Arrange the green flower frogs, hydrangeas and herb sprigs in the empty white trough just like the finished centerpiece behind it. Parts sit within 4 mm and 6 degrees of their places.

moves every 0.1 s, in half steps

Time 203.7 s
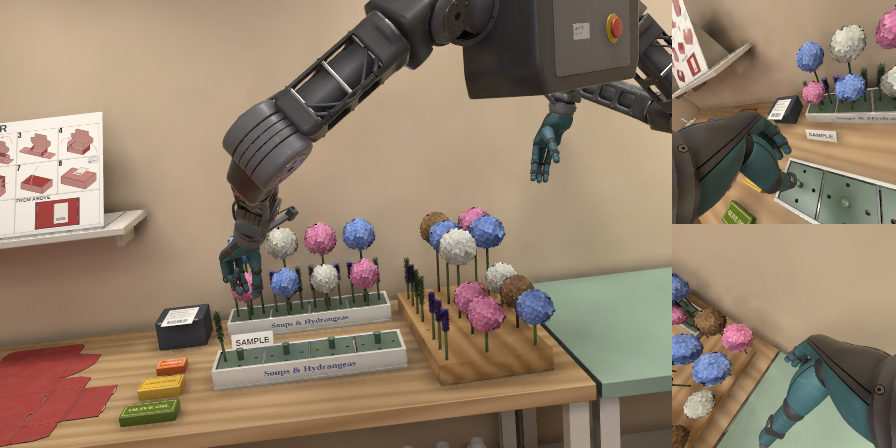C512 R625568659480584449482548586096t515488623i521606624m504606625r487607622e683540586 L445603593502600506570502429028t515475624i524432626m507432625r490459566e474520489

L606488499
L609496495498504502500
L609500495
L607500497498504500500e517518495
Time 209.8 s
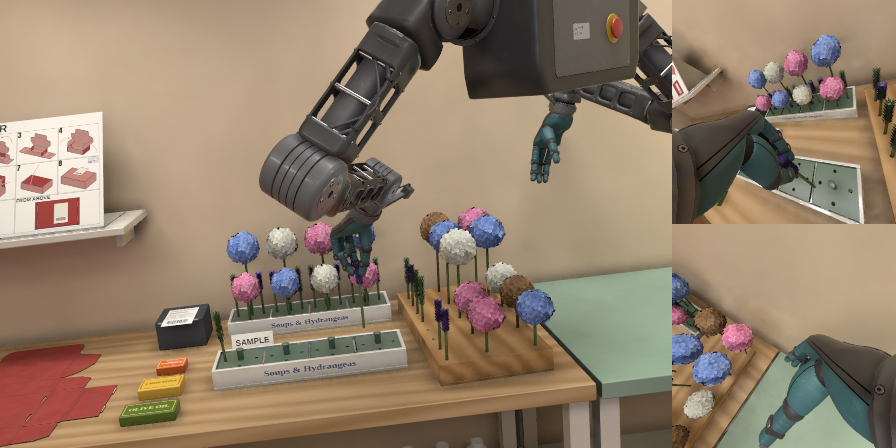C512 R625568659480584449482548586096t515488623i521606624m504606625r487607622e683540586 L498598592500600501566501425008t515468624i524445626m506445625r490459562e485533488

L389496505500494500500e467460491
L389494507502496500500
L389496507502496500500
L389500507502496500500
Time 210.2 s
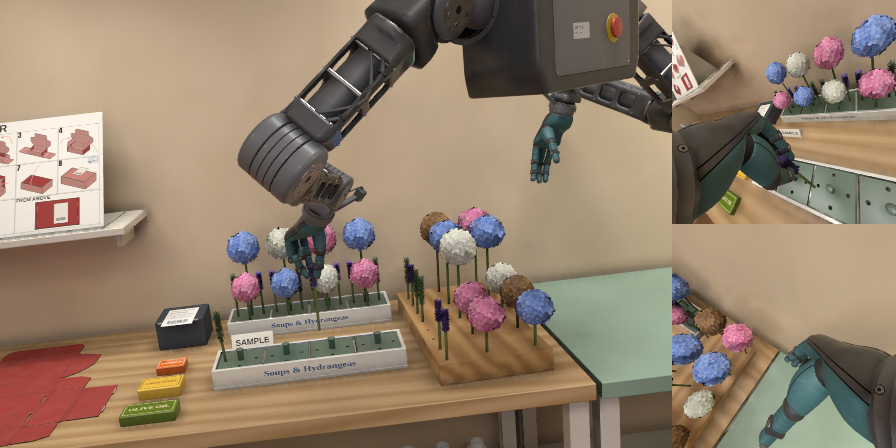C512 R625568659480584449482548586096t515488623i521606624m504606625r487607622e683539586 L474597593500600502568501427008t515468624i524445626m506445625r490459562e479525486

L389506507502496500500
L389508505500494500500
L391508505500494500500
L401508507502496500500
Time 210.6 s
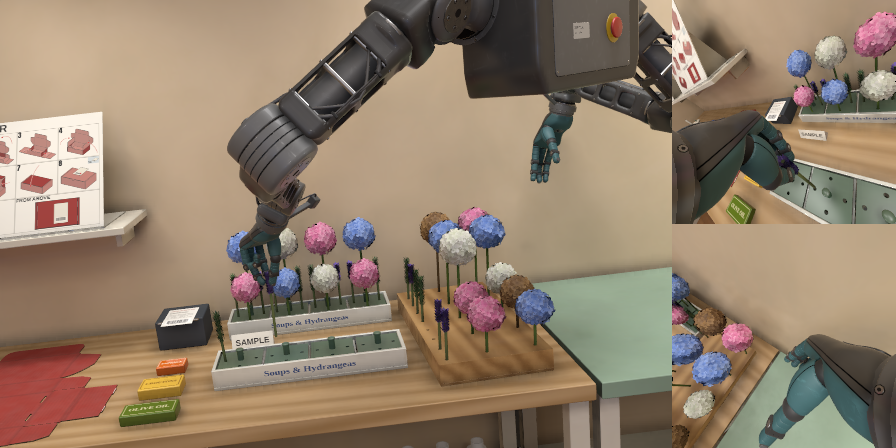C512 R625568659480584449482548586096t515488623i521606624m504606625r487607622e683539586 L450599594500600502571501429008t515468624i524445626m506445625r490459562e475522489

L415512506
L442518503500498500500
L467524502
L490518500
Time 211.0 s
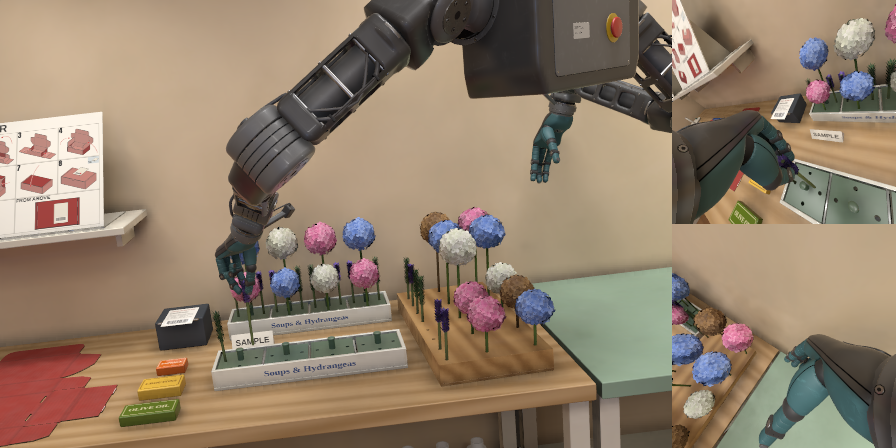C512 R625568659480584449482548586096t515488623i521606624m504606625r487607622e683539586 L440603595500600502572501430008t515468624i524445626m506445625r490459562e474522493

L498506500
hold
hold
L509506494
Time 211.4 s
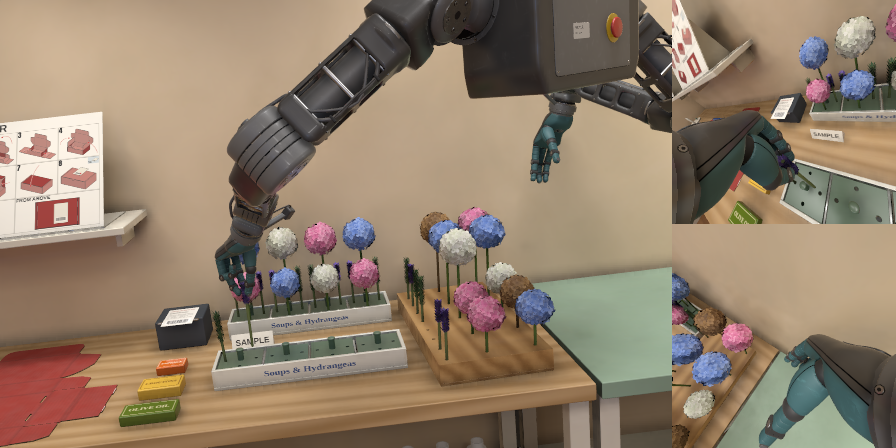C512 R625568659480584449482548586096t515488623i521606624m504606625r487607622e683539586 L440603595500600502572501430008t515468624i524445626m506445625r490459562e474523493

L518512489e502498490
L514518491e501500496
L500520498
L494520501
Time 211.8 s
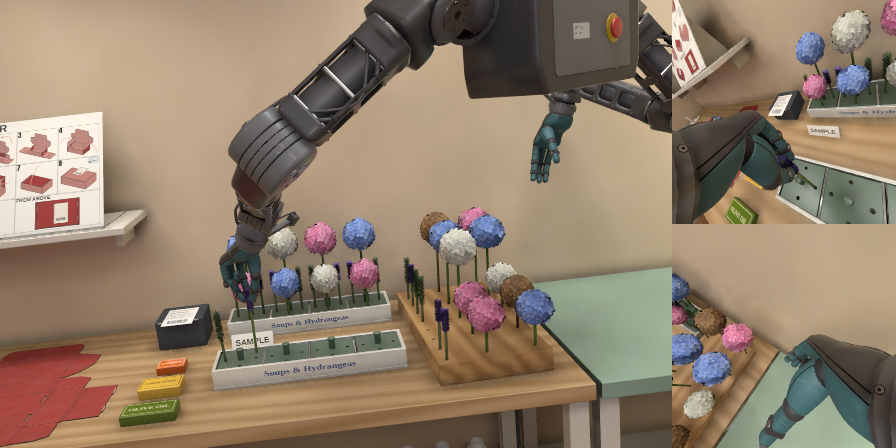C512 R625568659480584449482548586096t515488623i521606624m504606625r487607622e683539586 L441607593500600502572501430008t515468624i524445626m506445625r490459562e475523492

L494520501
L496522501
L498522502
L500514500
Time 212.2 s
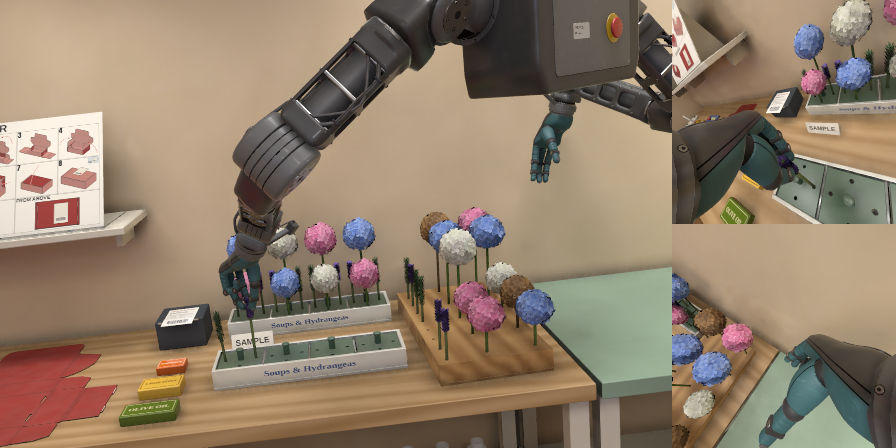C512 R625568659480584449482548586096t515488623i521606624m504606625r487607622e683539586 L441612594500600502572501430008t515468624i524445626m506445625r490459562e476525494

hold
hold
hold
L498512502502500498500
L496524501
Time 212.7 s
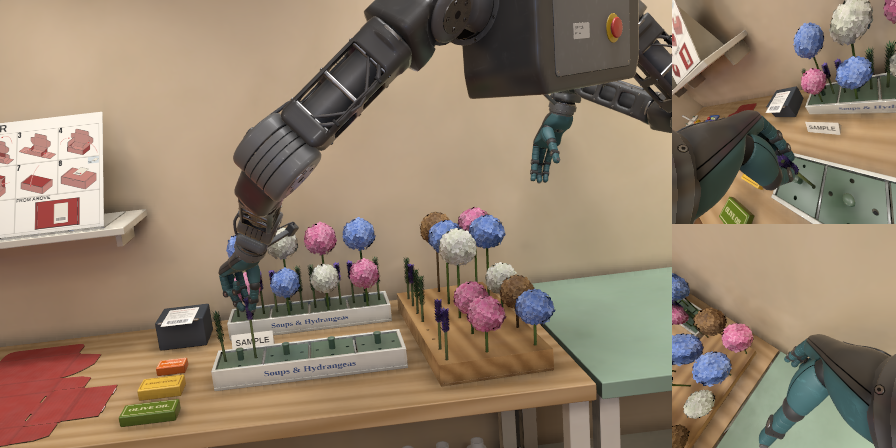C512 R625568659480584449482548586096t515488623i521606624m504606625r487607622e683539586 L440612594500600502572501430008t515468624i524445626m506445625r490459562e476526494

L496530501502498498500
L496526501502500498500
L496516499
hold
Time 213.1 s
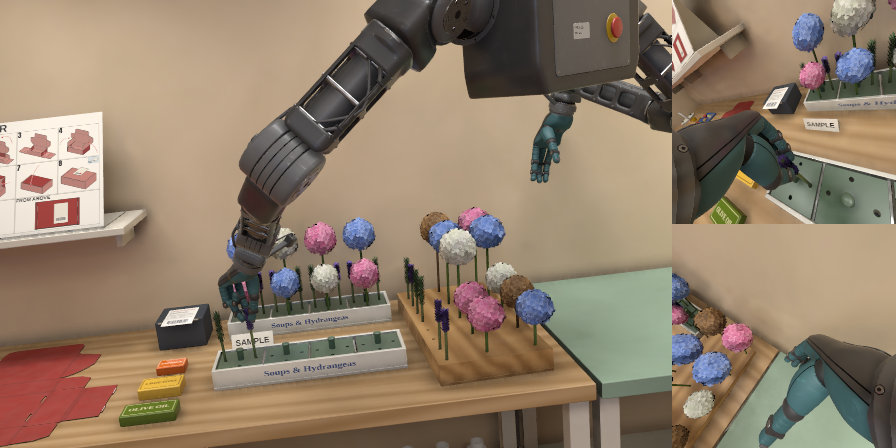C512 R625568659480584449482548586096t515488623i521606624m504606625r487607622e683539586 L439618594502600504572502430007t515468624i524445626m506445625r490459562e477528496

hold
Lt501498500i499502499
Lt500499500i500501500
Lt500501500i500499500m500499500
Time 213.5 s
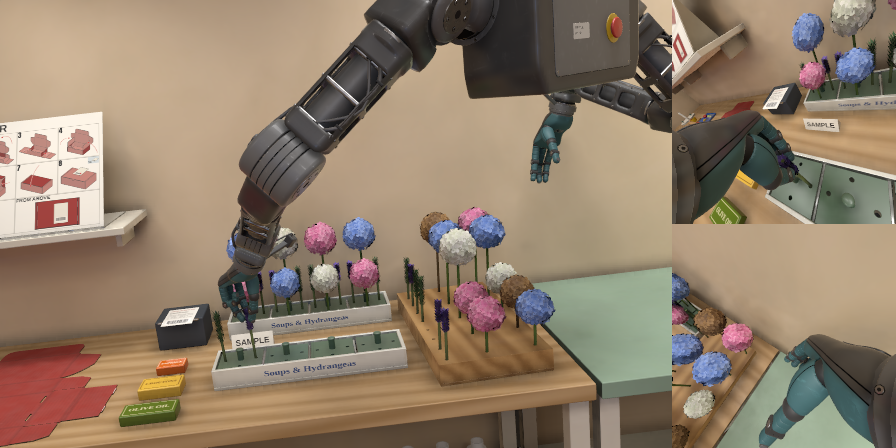C512 R625568659480584449482548586096t515488623i521606624m504606625r487607622e683539586 L439618594502600504572502430008t515468624i524445626m506445625r490459562e477528496

Lt500503500i500497500m500496500
Lt500505500i500495500m500494500
Lt500509500i500487500m500488500r500500502
Lt500505500i500489500r500500503
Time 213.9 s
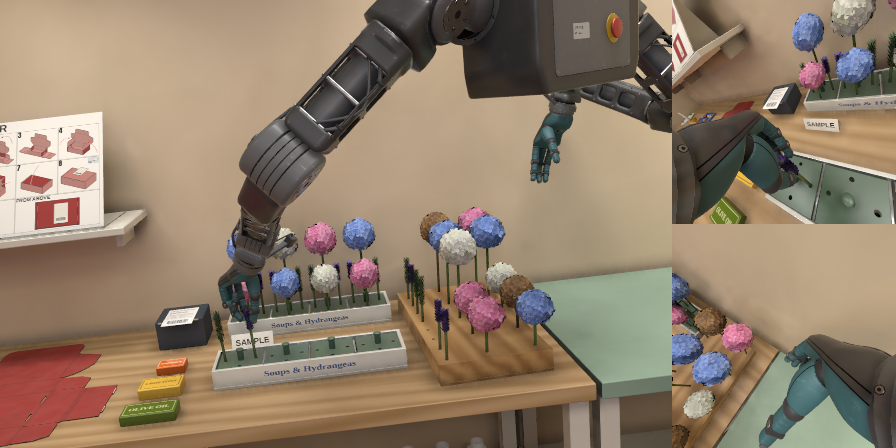C512 R625568659480584449482548586096t515488623i521606624m504606625r487607622e683539586 L439618594502600504572502430019t514473624i524439626m506439625r490459563e477528496

Lt500501500
Li499498500
hold
L500496500
L500476500
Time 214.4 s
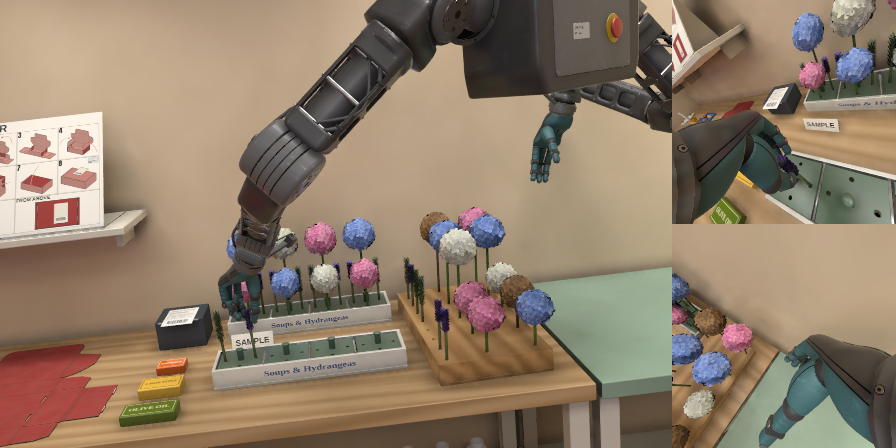C512 R625568659480584449482548586096t515488623i521606624m504606625r487607622e683539586 L440618594502600504572502430027t515474624i524432626m506432625r490459565e477528496

L502454498r500500501
L517454495500506500500
L540464494500514500500
L569470493500522500500
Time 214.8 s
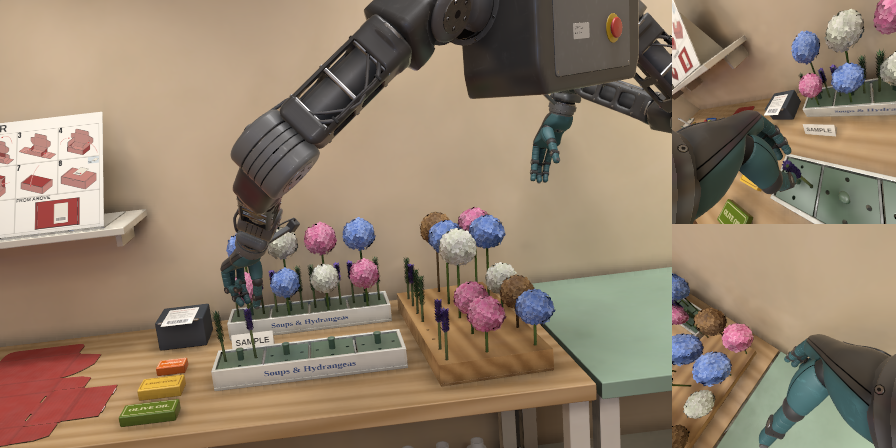C512 R625568659480584449482548586096t515488623i521606624m504606625r487607622e683539586 L444609593502600504568502427027t515474624i523432626m506432625r490459566e475524491

L589468491500528500500
L605470486498532500500
L611472485498532502500e496474471
L613482484500534502500
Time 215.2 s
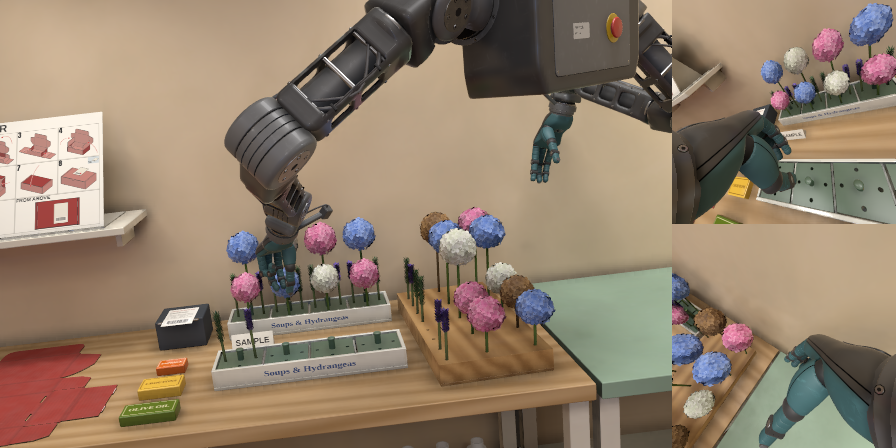C512 R625568659480584449482548586096t515488623i521606624m504606625r487607622e683539586 L462603591501600503553502415027t515474624i523432626m506432625r490459566e475519484

L612492481500534500500
L613500477500534500500
L613500477500534500500
L613498477498534500500
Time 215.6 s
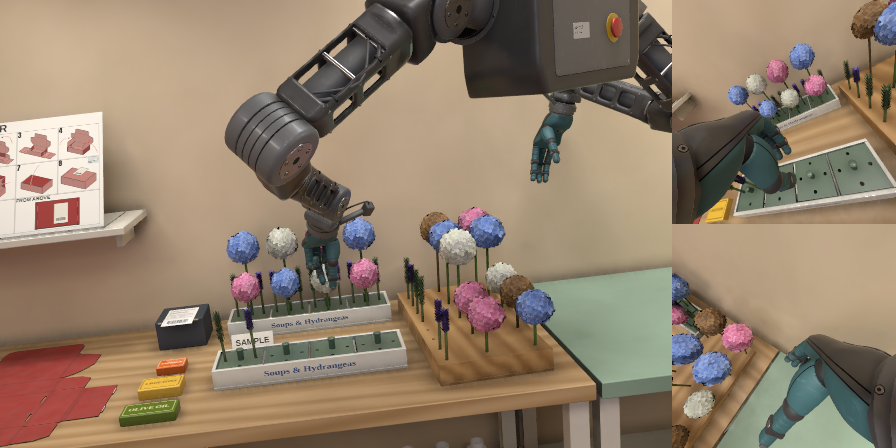C512 R625568659480584449482548586096t515488623i521606624m504606625r487607622e683539586 L489602586501600503527502404027t515474624i523432626m506432625r490459566e476518480

L611496477498532500500
L611496477500532500500
L613494477500534502500
L612492481500534502500
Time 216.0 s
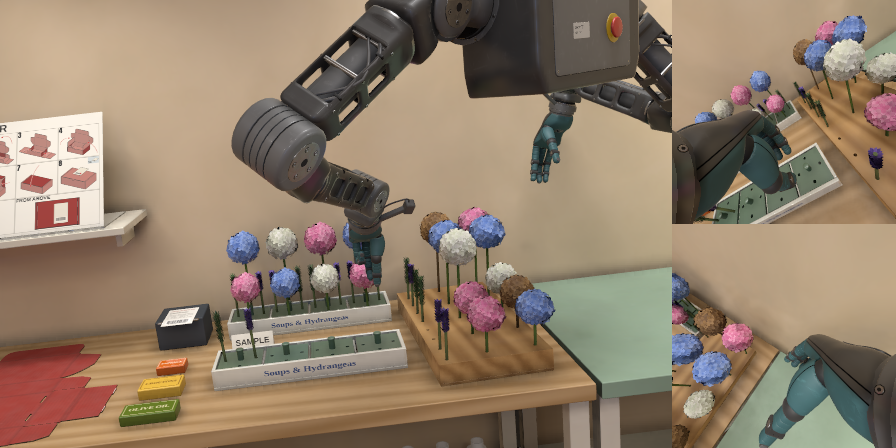C512 R625568659480584449482548586096t515488623i521606624m504606625r487607622e683539586 L513601581500600502503502400027t515474624i523432626m506432625r490459566e479520478

L612494481498532500500e507522514
L602494481498530500500
L586496486500526500500
L561508490500518500500
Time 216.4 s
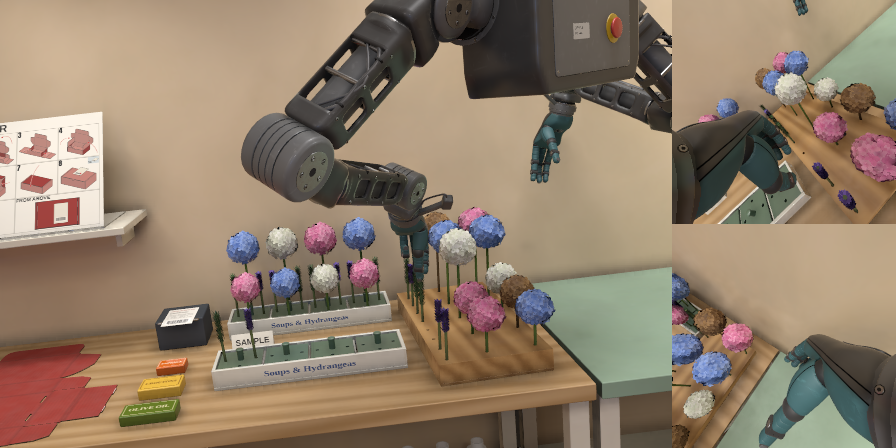C512 R625568659480584449482548586096t515488623i521606624m504606625r487607622e683540586 L535599578499600501481501402027t515474624i523432626m506432625r490459566e481525481

L536518493500510500500
L515514497500506500500
hold
hold
